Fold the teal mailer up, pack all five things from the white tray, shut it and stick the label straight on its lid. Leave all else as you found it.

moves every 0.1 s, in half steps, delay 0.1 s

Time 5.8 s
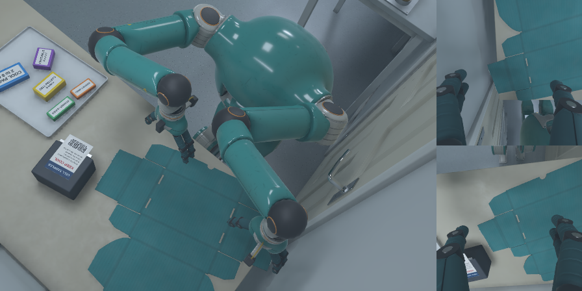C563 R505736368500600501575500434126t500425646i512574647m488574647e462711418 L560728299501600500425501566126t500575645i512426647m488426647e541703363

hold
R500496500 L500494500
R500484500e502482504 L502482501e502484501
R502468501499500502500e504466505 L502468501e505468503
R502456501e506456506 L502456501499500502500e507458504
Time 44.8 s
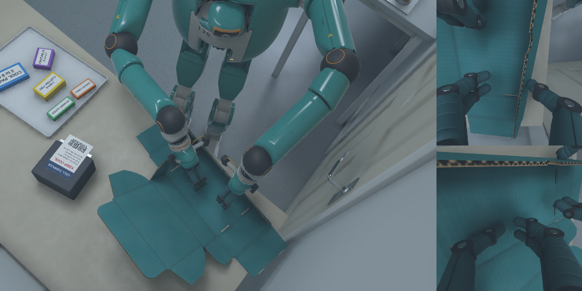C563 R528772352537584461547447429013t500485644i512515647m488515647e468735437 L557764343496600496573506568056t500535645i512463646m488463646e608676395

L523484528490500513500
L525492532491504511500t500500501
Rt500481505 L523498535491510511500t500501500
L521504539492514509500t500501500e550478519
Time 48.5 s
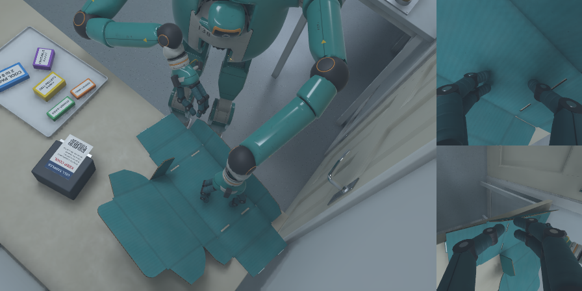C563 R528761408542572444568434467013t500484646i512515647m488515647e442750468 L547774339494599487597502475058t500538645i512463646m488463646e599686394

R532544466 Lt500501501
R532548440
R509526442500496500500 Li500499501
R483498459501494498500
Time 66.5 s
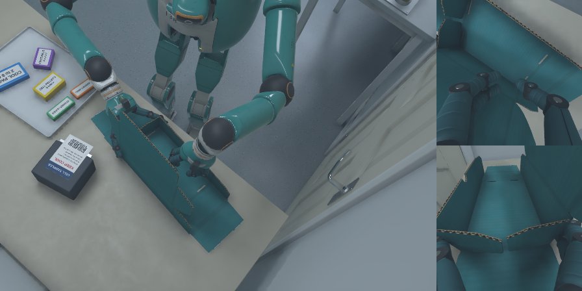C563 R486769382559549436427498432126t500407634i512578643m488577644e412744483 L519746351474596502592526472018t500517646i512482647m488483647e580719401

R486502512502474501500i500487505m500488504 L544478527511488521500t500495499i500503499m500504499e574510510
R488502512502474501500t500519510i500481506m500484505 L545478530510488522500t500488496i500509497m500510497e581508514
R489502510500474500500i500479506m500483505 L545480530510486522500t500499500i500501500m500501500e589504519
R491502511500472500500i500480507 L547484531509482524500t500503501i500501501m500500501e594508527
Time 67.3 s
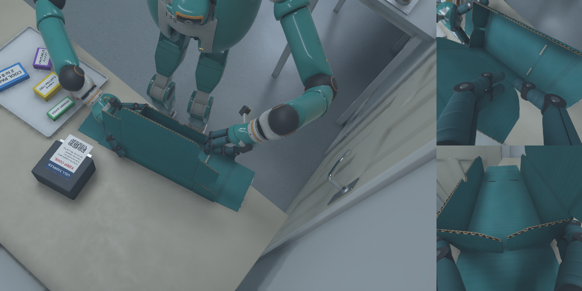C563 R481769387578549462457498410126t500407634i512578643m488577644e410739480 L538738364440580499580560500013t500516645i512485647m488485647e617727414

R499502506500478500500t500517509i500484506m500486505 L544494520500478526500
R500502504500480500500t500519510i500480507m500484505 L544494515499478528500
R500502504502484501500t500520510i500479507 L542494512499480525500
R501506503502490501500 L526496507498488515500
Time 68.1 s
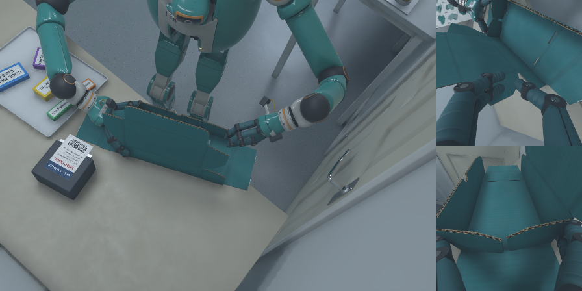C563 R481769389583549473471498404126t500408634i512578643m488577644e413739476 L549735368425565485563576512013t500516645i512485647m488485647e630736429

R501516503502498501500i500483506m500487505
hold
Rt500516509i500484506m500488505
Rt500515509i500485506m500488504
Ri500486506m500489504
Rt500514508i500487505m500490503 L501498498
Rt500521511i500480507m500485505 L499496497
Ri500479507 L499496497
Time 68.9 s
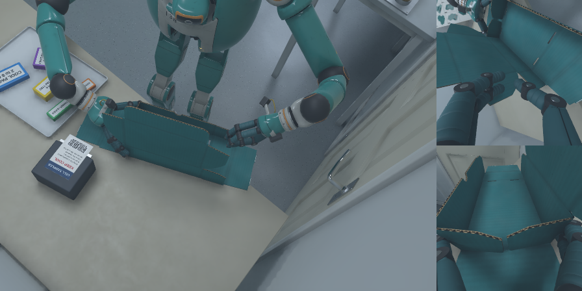C563 R481770389583549474471498404126t500408634i512579643m488578644e413739476 L549735368425565485563576512013t500516645i512485647m488485647e630736428

R502514501i500479507
Ri500479507
Rt500519510
Rt500516508i500484506m500488504 L497500493
Rt500515508i500486506m500490504 L484502481
Rt500514508i500486505 L473504467502502501500
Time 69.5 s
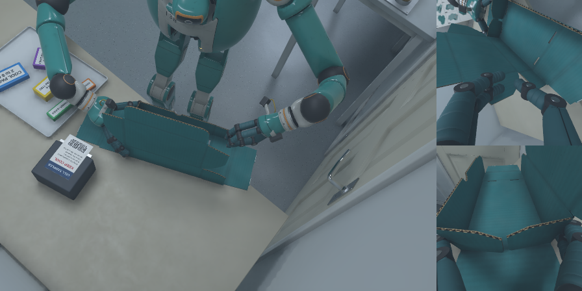C563 R481770389583549474471498404126t500408634i512578643m488578644e413739476 L548735367425565485564576512013t500516645i512486647m488485647e628736427

Rt500516509i500484506 L472506462
Rt500520510i500478507m500486505 L477506460
Rm500485505 L483504462
Ri500478507 L486504461
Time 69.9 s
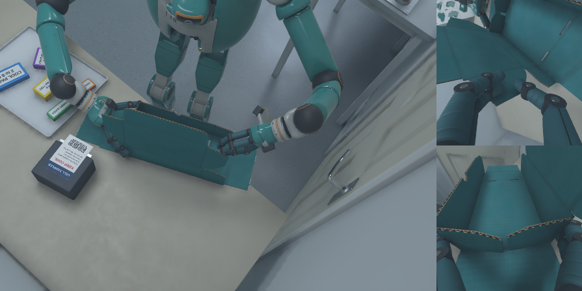C563 R481770389583549474471498404126t500408634i512578643m488578644e413739476 L543736359425565487563576512013t500516645i512485647m488486647e622734421

Rt500518510i500480507m500487505 L486504461
Rt500517510i500481507 L486504461m500499500
Rt500516509i500482506m500488504 L486506461m500498500
Rt500515508i500484506m500489504 L486506461
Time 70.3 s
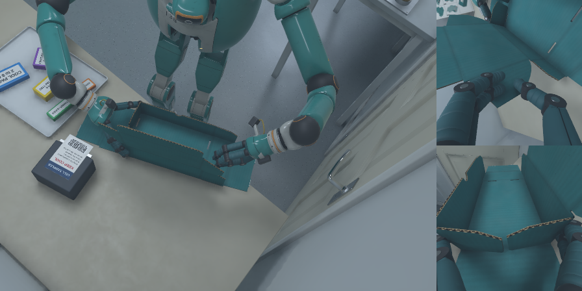C563 R481770389583549473470498405126t500410636i512578643m488577644e413739476 L540737351425564487563576512013t500516645i512485647m488487646e616732416

Rt500506504i500506499m500505498 L485506463
Rt500497499i500517495m500512495 L491500476
Rt500496499 L501502498
Ri500507497
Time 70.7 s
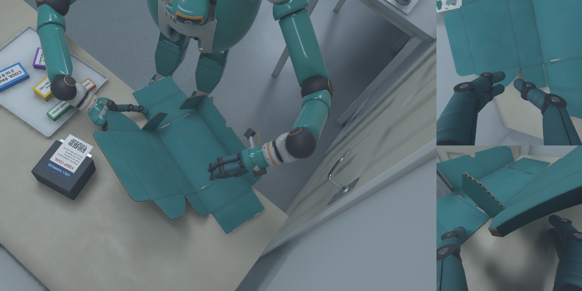C563 R481771389583549474471499404126t500420642i512576645m488576644e413740476 L538737345425565487563576512013t500516645i512485647m488485646e612731413

hold
Rm500501500 L502502501
hold
R500500500t500499499i500501499m500501499 L499500502t500503500i500497500m500498500
Rt500491493i500510493m500509493 L493506515496508484500t500511500i500489500m500489500
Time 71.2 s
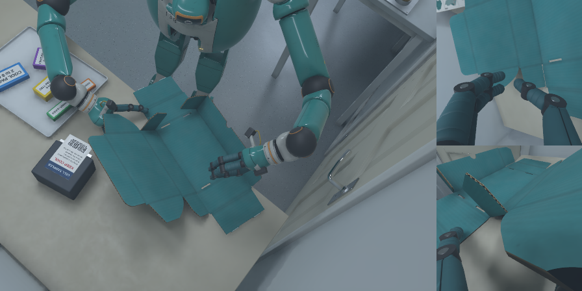C563 R481771389583549474471499404126t500418642i512580643m488580643e413740476 L538737346425565486563576512014t500516645i512485647m488485646e613731414

Rt500482486i500519487m500519488 L488512535491520464500t500519500i500481500m500481500
Rt500481485i500521487m500521487 L485516544489524456500t500520500i500480500m500479500
L484518549489526453500i500485500m500485500
L485518547489526453500
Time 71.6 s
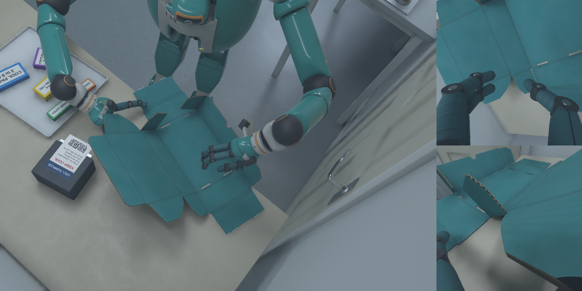C563 R481771389583549474471499404126t500400627i512601630m488600630e413740476 L536741355446584492584554494054t500536646i512466647m488465647e611725410

L485518547489526453500m500497500
L484520549489526453500
L482520548489524453500e469470478
L486538543490522459500e475472483
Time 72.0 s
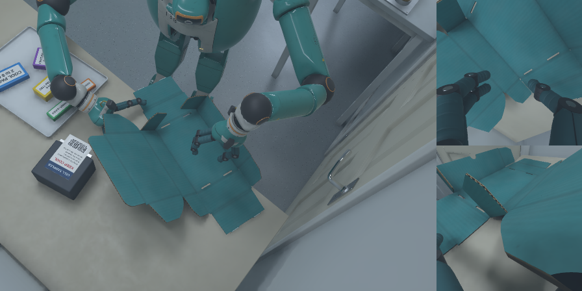C563 R481771389583549474471499404126t500398626i512603629m488602629e413740476 L533745365477597491594520473059t500538645i512463647m488463647e606719405

L489560533492518467500e483484490
L494578522496512479500e495498497
L498582508e504516505
L500582500
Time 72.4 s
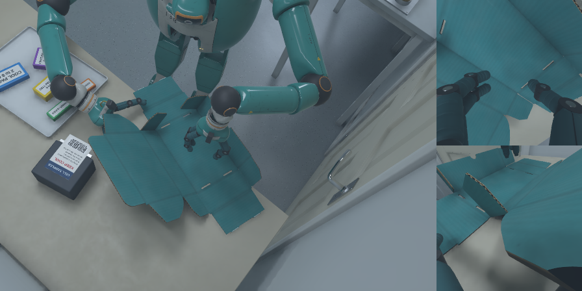C563 R481771389583549475471499404126t500398625i512603629m488602629e413740476 L532761370493599488593503464059t500538645i512462647m488463647e604718404

L500582500
L500560500
L500532500
L500516500
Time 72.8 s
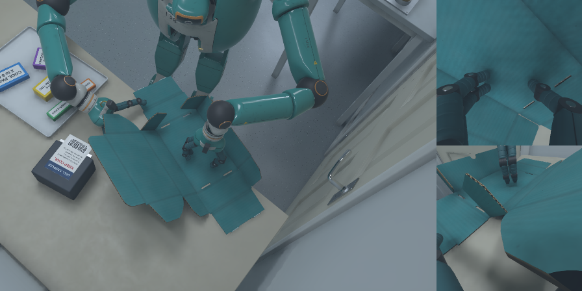C563 R481771389583549474471499404126t500398625i512603629m488602629e413740476 L532773370492599489593503464059t500538645i512462647m488463647e604724406

L500516500
R511506509500504500500 L500516500
R524508519502510501500 L500516500
R530506523503512499500
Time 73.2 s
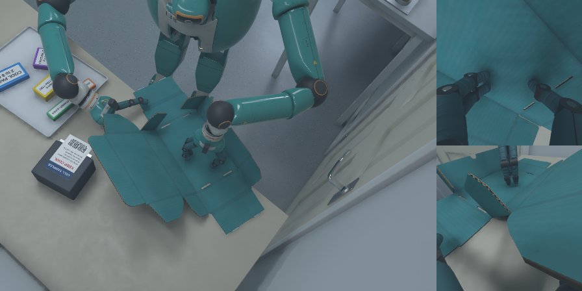C563 R484772391582550472468499405126t500398625i512603629m488602629e412741478 L532774370493599488593503464059t500539645i512463646m488463647e604724407

R532504524501512498500 L500516500
R532504524500514500500 Lt500500501
R533504523502514501500
R537502520502516501500
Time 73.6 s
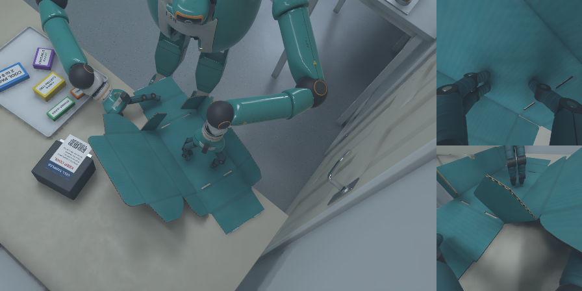C563 R491773397579550464458500409126t500398625i512603629m488602629e410742484 L532774370493599488593502464059t500539645i512463646m488463647e604724406

R541504518502520501500
R542502516500522500500 Lt500500501
R543500514500522500500
R542496516500516500500e514518504 Li500499500
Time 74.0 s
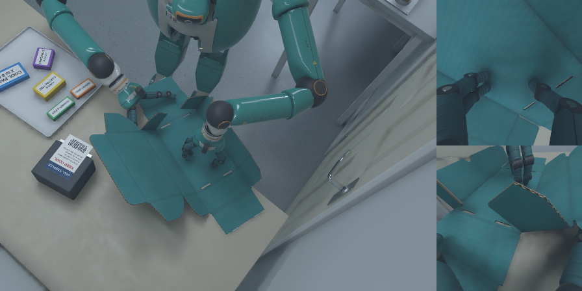C563 R500774401572551452444500417126t500398625i512603629m488602629e410744486 L532774370493599488593502464059t500539645i512463646m488463647e604724406

R537492516498510499500
R536490515498506499500i500499500 Lt500500501
R536490515497506501500i500498500
R537494513493508503500 Li500498501
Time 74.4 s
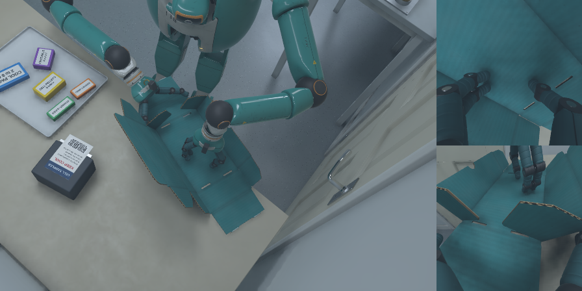C563 R508772405569550447439499421126t500398625i512603628m488602629e414750487 L532774370493599488593502464059t500539645i512463646m488463647e604724406

R534500509489510507500i500498501
R528500503490514508500i500501498
R522500495493520507500 Lt500500501
R522498487494528506500i500503497
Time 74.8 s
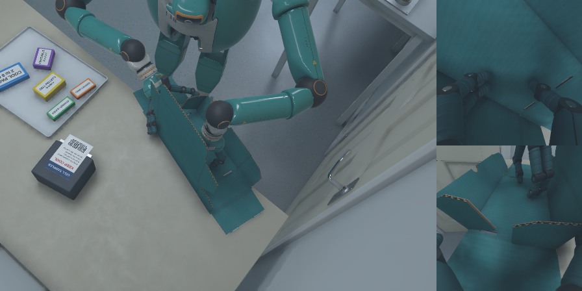C563 R513771405559549436431491429126t500398625i512598631m488602629e424760491 L532774370493599488593502464059t500539646i512463646m488463647e604724406

R527496483495534504500i500505496
R520496486497524505500i500506495
R510498492498510503500i500506495
Ri500505495
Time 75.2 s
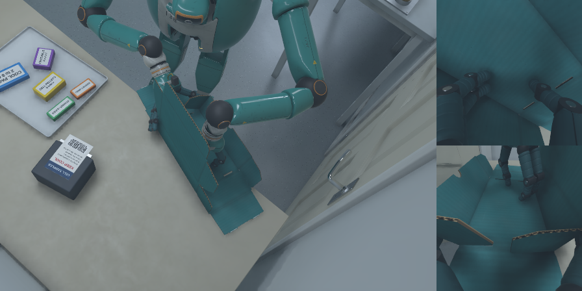C563 R516771403546548425419489443126t500398625i512600630m488602629e437768494 L532774370493599488593502464060t500540646i512463647m488463647e604724406

Ri500506495 Lt500498501
Ri500502498m500497502
R504500498504502498500i500500499m500488507e500498493 Lt500498500
R501500498509506494500i500499500m500487508e505500496 Lt500498500i500497500
R499500497511508490500i500501499m500488507
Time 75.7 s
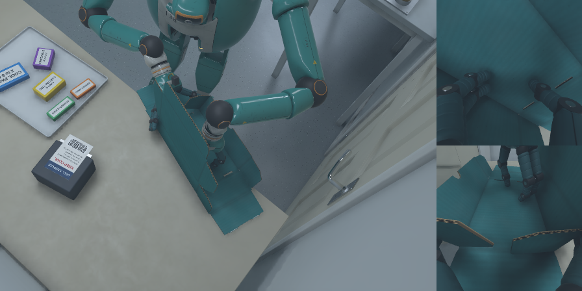C563 R516770403546548425418491444126t500398625i512600630m488596633e437768493 L532774370494599488593502464060t500540646i512463647m488463647e604724406

R499500497512508488500m500489507 Lt500497500
Rm500495504 Li500498501
R501502498504502498500t500505504i500495504m500497502
R501502498t500512509i500488508m500491504
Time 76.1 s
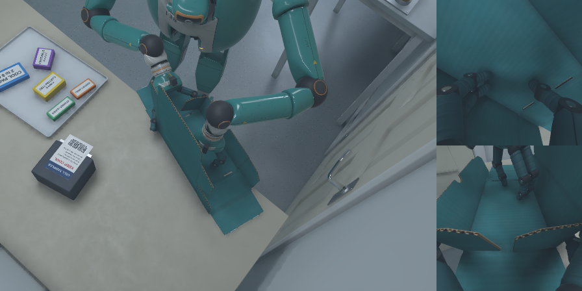C563 R516770403546550426415499447126t500398625i512600630m488589638e439769494 L532774370493599488593502464060t500539646i512462646m488463647e604724407

Rt500519512i500482511m500483507
Rt500518511m500483507
Rt500516509i500487507m500482508 Lt500497500
Rt500513507i500488505m500480508
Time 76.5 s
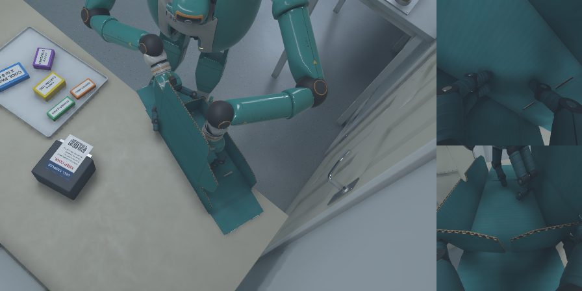C563 R515770403545550426415499447126t500411634i512588638m488582640e439769494 L532774370493599488593502464060t500540646i512462647m488463647e604724407

Rt500511506i500488505m500479508 Lt500496500
Rm500478508
Ri500492504
hold
Rm500478508 Lt500495500
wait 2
L498486499t500492500i500506500m500507500
Rt500511506i500493503m500477508 L499456502t500487500i500512500m500512500
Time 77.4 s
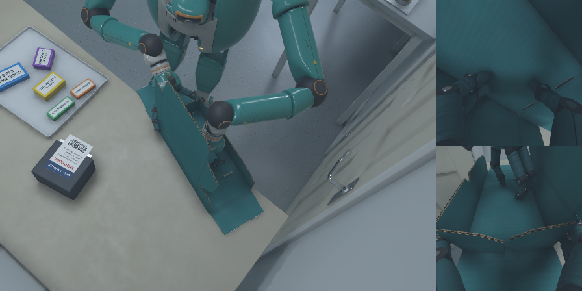C563 R515770403545550426415499448126t500412635i512584639m488580642e439769494 L532774370493599488593502464059t500539645i512462647m488463647e604723406

R495506497503494499500 L504432505499496502500t500488500m500512500
R486506496501490498500m500477508 L509432512500490500500t500488500i500512500m500512500
R478508494501488498500 L508440514500488500500t500488500i500512500m500512500
R474506493503484499500 L503446514502486501500t500493500i500509500m500508500
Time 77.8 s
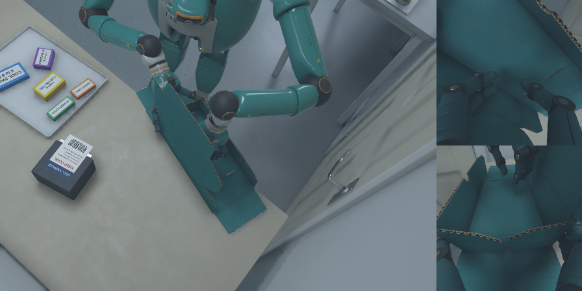C563 R514769402549549428417500444126t500411635i512581640m488578643e435767493 L533760372493599488595503468031t500524646i512475647m488476647e605717405

R467506492502482501500i500497502m500477508 L497444517505482508500t500491497i500508498m500507498
R464508490502482501500 L489442522505480515500t500497500i500503500m500503500e513472498
R465506488503480499500 L479450522506478525500t500494499i500505499m500504499e521470501
R463506487501478498500 L469462521507476530500t500488496i500510497m500510497e518490504
